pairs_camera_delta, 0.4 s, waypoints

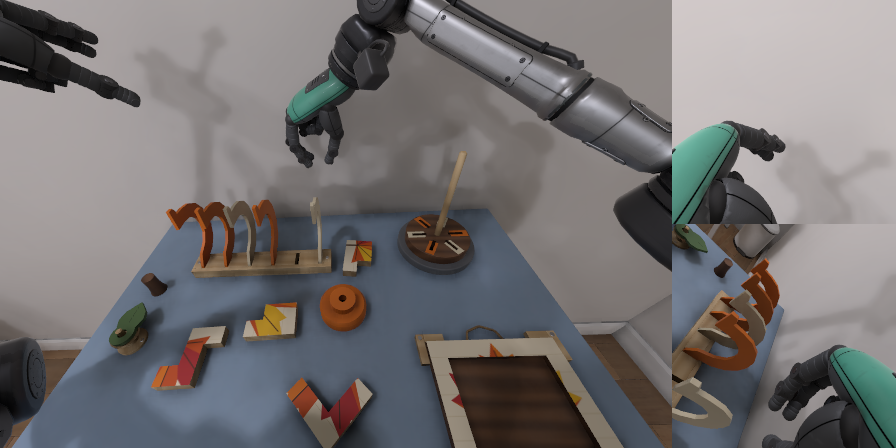R -30 -115 421, 8 59 81, -99 -4 12, 19, tips 15 30 124, 24 64 125, 6 64 126, -10 40 66, -22 39 60. L -278 -187 292, 45 -13 89, 67 71 -23, 96, tips 15 12 123, 23 -106 124, 6 -106 125, -10 -40 67, -21 -39 60. Base. Head 12 28. Camera 410, -5 -74 -68

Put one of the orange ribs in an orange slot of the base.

R: position x=-102 y=+57 z=+5 rotation rx=-1.1 ry=-4.7 rz=-4.6 grip=+1 thumb thumb_x=+0 thumb_y=-1 thumb_z=+0 index index_x=+0 index_y=+0 index_z=+0 middle middle_x=+0 middle_y=+0 middle_z=+0 little little_x=+0 little_y=+0 little_z=+0 | L: position x=+0 y=+0 z=-1 rotation rx=+0.1 ry=+0.1 rz=+0.0 thumb thumb_x=+0 thumb_y=+0 thumb_z=+0 index index_x=-1 index_y=+0 index_z=+0 middle middle_x=+0 middle_y=+0 middle_z=+0 ring ring_x=+0 ring_y=+0 ring_z=+0 little little_x=+0 little_y=+0 little_z=+0 | base forward=+0 left=+0 turn_left=+0.0
